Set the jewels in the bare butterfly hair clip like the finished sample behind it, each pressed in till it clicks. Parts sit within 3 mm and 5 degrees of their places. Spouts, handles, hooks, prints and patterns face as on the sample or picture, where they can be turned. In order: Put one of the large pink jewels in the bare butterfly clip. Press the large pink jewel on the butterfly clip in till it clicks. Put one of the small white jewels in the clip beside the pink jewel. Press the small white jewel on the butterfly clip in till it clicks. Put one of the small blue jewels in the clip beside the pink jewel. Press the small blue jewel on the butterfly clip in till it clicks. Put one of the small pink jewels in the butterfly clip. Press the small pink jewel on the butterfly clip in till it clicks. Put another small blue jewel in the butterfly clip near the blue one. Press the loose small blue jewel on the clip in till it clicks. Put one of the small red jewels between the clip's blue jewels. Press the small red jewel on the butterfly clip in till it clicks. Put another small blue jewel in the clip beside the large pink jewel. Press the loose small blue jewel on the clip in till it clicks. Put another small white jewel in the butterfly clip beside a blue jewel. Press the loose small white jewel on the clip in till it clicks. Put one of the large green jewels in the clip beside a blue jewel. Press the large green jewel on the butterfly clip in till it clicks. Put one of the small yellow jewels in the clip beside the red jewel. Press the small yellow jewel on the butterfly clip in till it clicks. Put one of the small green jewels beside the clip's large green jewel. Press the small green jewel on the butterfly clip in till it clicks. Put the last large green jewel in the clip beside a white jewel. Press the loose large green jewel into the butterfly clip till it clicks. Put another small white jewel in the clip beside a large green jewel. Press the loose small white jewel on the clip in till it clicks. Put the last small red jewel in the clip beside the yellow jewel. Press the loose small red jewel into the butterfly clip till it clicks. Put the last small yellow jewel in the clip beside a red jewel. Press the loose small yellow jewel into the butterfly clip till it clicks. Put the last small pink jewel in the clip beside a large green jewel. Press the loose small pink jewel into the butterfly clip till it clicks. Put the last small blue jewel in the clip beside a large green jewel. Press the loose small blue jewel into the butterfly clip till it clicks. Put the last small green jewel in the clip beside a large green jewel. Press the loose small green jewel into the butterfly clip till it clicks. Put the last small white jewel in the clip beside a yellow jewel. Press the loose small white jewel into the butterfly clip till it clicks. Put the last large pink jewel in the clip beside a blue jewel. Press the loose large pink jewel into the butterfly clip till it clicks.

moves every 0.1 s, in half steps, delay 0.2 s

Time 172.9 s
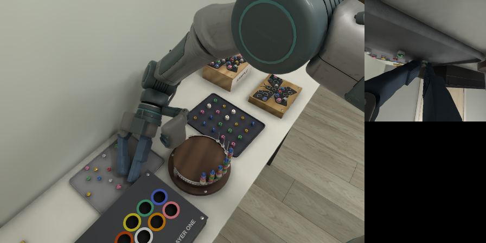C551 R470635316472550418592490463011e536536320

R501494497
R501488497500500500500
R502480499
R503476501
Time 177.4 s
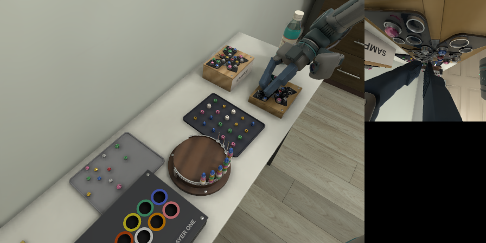C551 R563628382430551449554489416010e607529346

hold
R501498497501500502503
hold
hold
hold
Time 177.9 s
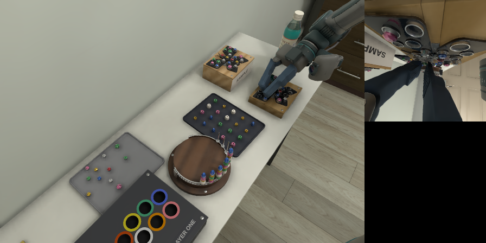C551 R563629381430551449554490416010e607529346

hold
R502498499
hold
hold
hold
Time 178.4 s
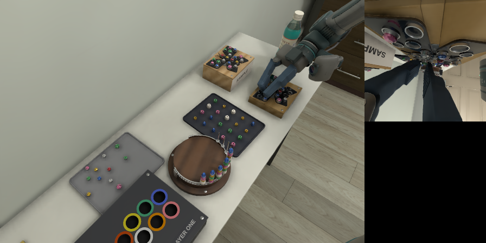C551 R563629381430550449554490416013e607530346

hold
R502486496507500503500
R503478498512502507500
R504478509513500508500
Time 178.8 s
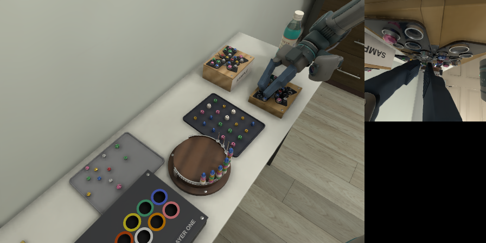C551 R563629381430550449554490416013e607530346

R506488520512500507500
R504496517508500504500
R502500506
R499504498
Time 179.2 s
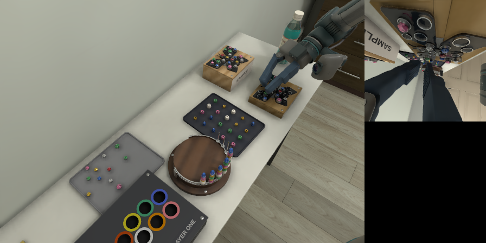C551 R563626384428551454554499416013e608527345

R501508497
R499512496
R499516496
R499516496
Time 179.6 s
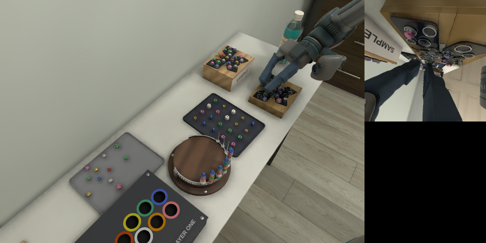C551 R563627385427551454554501416013e609528346

hold
hold
R501502497501500497497
R501490497
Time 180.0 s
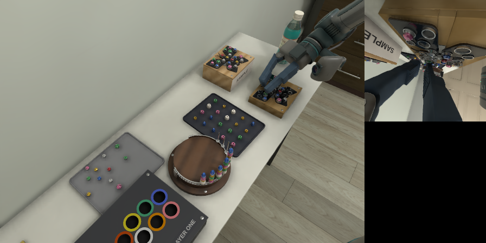C551 R563627385427550454554501416013e609529346

R501478497
R499468496
R491468489
R474474479503498498500
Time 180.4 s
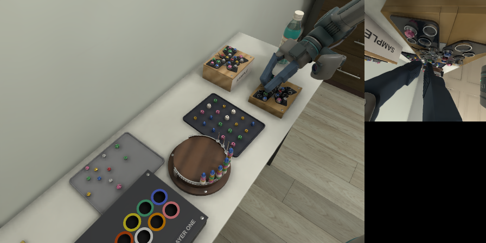C551 R563627385427551454554500416010e608527345

R449486464505496497500
R429492451504496495500
R416498443503496493500
R412496441504496495500
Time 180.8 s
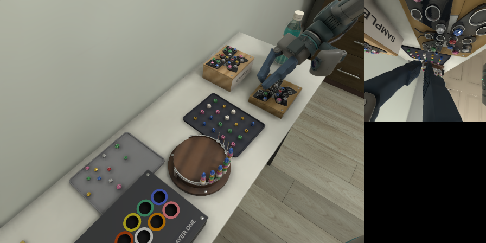C551 R558621381428553454554501416010e605520343

R411498439504494495500
R411496439506494494500
R411498439506494494500
R411496439504496495500
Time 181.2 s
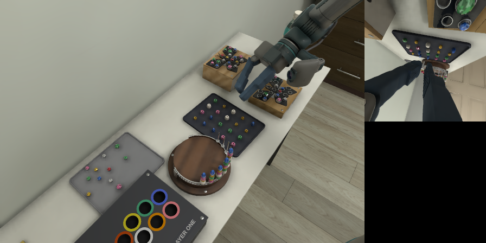C551 R542621371431556454557501418010e592511339

R412498441504496495500
R412498441506496494500
R411498439506494494500
R411496439504494495500
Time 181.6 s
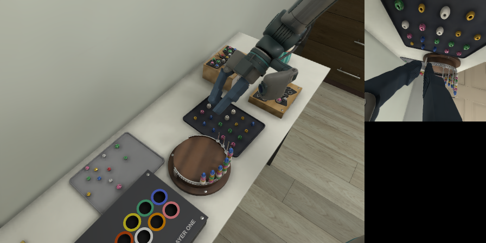C551 R523621358436561453560501420010e579505333

R410496440504496495500
R412496441504496495500
R411498439504496495500
R411498439507496496500
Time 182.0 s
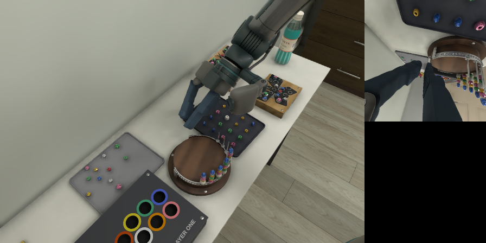C551 R502622345441566453563501422010e566502325

R411496439507496496500
R412496441506494494500
R412498441504496495500
R410502440505496497500
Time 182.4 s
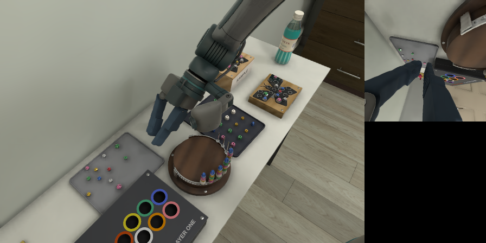C551 R483622332445570454566501425010e553500317

R411508439505496497500
R412516441505494497500
R415526441507496496500
R420530445505496497500
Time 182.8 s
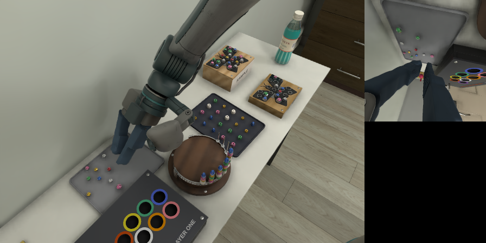C551 R467622322449573454568501427010e542502308

R432528452505496497500
R448522465503498498500
R467512476
R484508487500500500500
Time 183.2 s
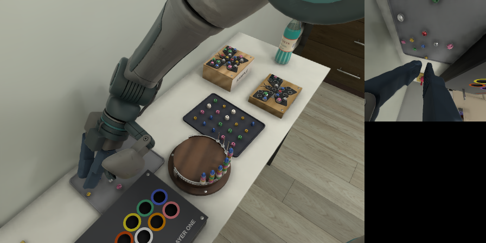C551 R449628310454576455571501429010e531509301

R494502494
hold
hold
hold
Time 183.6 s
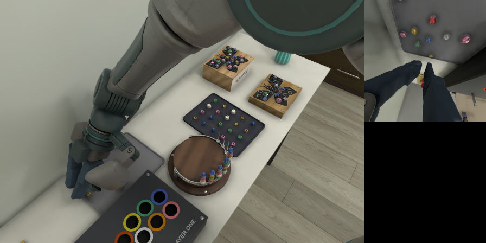C551 R443631305455577455571500430010e527512299

hold
R501506497
R499514498
R499516498
R500510500
R502504499
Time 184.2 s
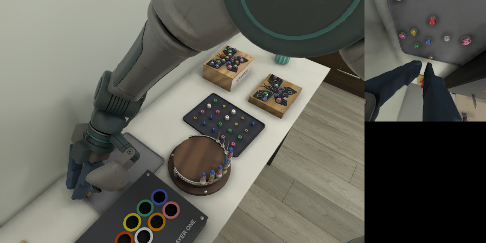C551 R443632305455577455571500430010e527514299

R502500499503500501500
R504498499
R507498503
R507498507
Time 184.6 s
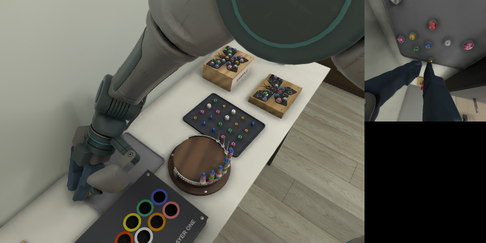C551 R443635306455577455571501430010e526515299

R507498507
R508498504
R508496504
R506492501
